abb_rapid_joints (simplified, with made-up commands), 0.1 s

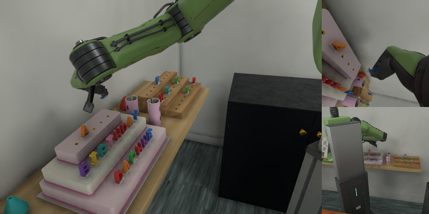R joints -21 60 120 -113 52, 270 -535 206, -55 -49 -68, 63 -78 6, 0, tips 15 36 125, 16 56 126, 6 44 65, -10 42 58. Torso joints 806. Base. Camera 371 86 478, -37 -80 -48, -90 44 -4
MoveAbsJ [-20.5,60.2,119.9,-113.1,51.5], v10, fine, tool0;
g_MoveTo 0.0;
Set_thumb [15.0,35.8,124.6];
Set_index [15.9,56.0,126.4];
Set_middle [6.1,43.7,65.1];
Set_ring [-10.1,41.5,57.8];
Set_torso [805.9];
Set_base [0.0,0.0,0.0];

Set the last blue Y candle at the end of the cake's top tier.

MoveAbsJ [-22.9,60.7,120.0,-110.4,54.4], v150, fine, tool0;
g_MoveTo 0.1;
Set_thumb [16.0,45.1,121.9];
Set_index [18.0,46.2,123.1];
Set_middle [6.1,43.7,64.9];
Set_ring [-10.0,41.3,58.2];
